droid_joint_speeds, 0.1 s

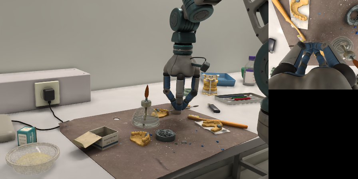R joints 33 -20 26 100 0 54 -57, 588 -177 55, 0 0 -100, 72 70 0, 0, tips 0 -8 159, 9 0 159, 0 8 158, -10 0 158. Torso joints 485. Camera -47 422 311, 81 -54 -24, -55 -83 2

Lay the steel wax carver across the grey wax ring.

[0.00, 0.00, 0.00, 0.00, 0.00, 0.00, 0.00, 1.00, 0.000, 0.015, -0.011, -0.025, 0.000, -0.025, 0.000, -0.025, -0.025, 0.015, 0.000, -0.020, 0.000]
